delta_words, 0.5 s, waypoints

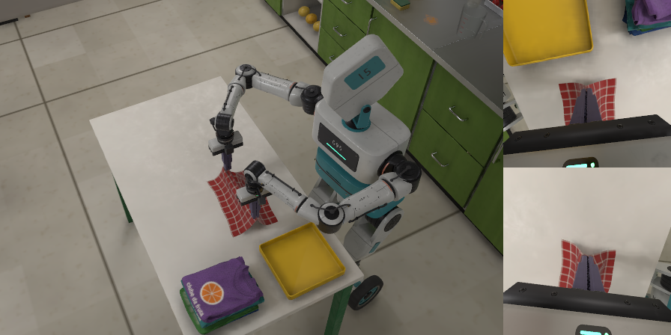R -110 1667 1391, 1 100 0, 91 -1 42, 2. L 2 1666 1151, 0 100 0, -91 0 -42, 2. Base. Camera 2557, 0 77 64, 100 1 0

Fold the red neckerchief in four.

R left 1 up 53 away 1 tipaway 0 open 3 L left 1 up 53 near 2 tipaway 0 close 2 B500500500
